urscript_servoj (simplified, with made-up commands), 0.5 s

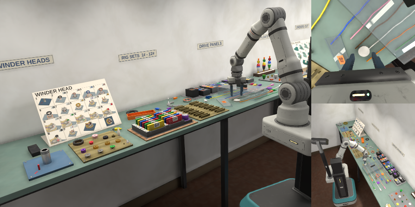R joints 89 18 120 0 42 26, 71 -434 45, 0 0 -100, -91 42 0, 53. Torso joints 383. Base. Camera 1124 906 509, -32 -90 -28, -93 35 -8
servoj([1.5461, 0.3066, 2.0951, 0.0007, 0.7393, 0.4548])
rq_move(133)
set_torso([0.383])
set_base([0.000, 0.000, 0.0000])

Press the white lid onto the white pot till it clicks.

servoj([1.5446, 0.3243, 2.1058, -0.0034, 0.7092, 0.4730])
